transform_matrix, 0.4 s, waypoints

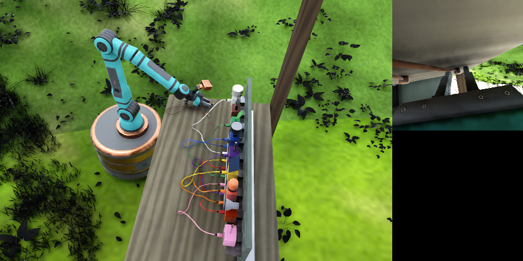R 676 30 835, 79 27 -54, -32 95 0, 28. Base. Camera 882 -1327 2198, -13 62 -77, 97 23 2
matrix: -0.516 -0.320 0.795 0.676 -0.174 0.947 0.268 0.030 -0.839 0.000 -0.545 0.835; gripper: 0.028
base: 0.000 0.000 0.000

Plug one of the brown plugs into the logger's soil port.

matrix: -0.515 -0.323 0.794 0.676 -0.177 0.946 0.271 0.030 -0.839 -0.001 -0.544 0.835; gripper: 0.000
